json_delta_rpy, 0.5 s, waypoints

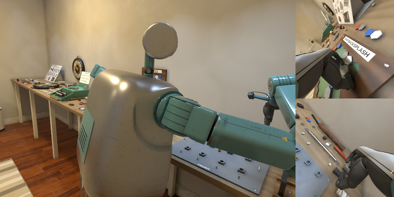R 582 -222 189, 4 2 -100, 88 48 4, 23, tips 17 21 106, 16 73 107, 6 44 74. L 257 611 11, -8 2 -100, 30 -95 -4, 19, tips 18 -22 107, 17 -69 108, 6 -45 63. Base. Camera -192 -599 446, 46 86 -22, 89 -46 5

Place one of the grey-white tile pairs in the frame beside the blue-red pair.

{"right": {"position": {"x": 0.1, "y": -0.2, "z": -0.2}, "thumb": {"thumb_x": 0.9, "thumb_y": 0.6, "thumb_z": 0.9}, "index": {"index_x": -0.1, "index_y": 0.0, "index_z": -0.1}, "middle": {"middle_x": 0.0, "middle_y": 0.1, "middle_z": -0.2}}, "left": {"position": {"x": 1.8, "y": -1.8, "z": 17.3}, "grip": 0.23, "thumb": {"thumb_x": -1.2, "thumb_y": 1.6, "thumb_z": -1.0}, "index": {"index_x": -0.5, "index_y": -4.0, "index_z": 0.0}, "middle": {"middle_x": 0.0, "middle_y": 1.7, "middle_z": 8.4}}, "base": {"forward": -0.1, "left": 0.3, "turn_left": 0.0}}
